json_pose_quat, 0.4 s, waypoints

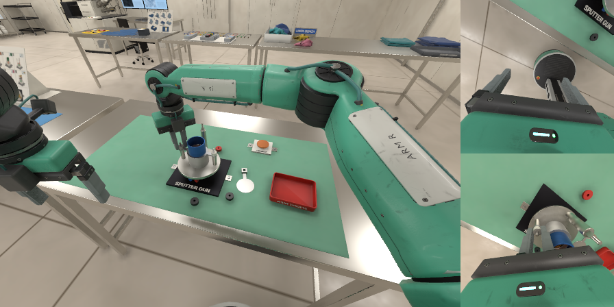R 600 148 123, -1 -1 -100, 47 -88 0, 17. L 347 299 207, 0 0 -100, 0 -100 0, 110. Camera 138 0 503, 74 -2 -68, -3 -100 0
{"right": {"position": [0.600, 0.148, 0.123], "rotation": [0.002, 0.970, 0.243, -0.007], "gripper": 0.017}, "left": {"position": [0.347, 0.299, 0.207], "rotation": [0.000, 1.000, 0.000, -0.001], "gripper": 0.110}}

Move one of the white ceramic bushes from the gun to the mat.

{"right": {"position": [0.602, 0.146, 0.186], "rotation": [0.003, 0.969, 0.248, -0.004], "gripper": 0.000}, "left": {"position": [0.347, 0.300, 0.207], "rotation": [0.000, 1.000, 0.001, 0.000]}}
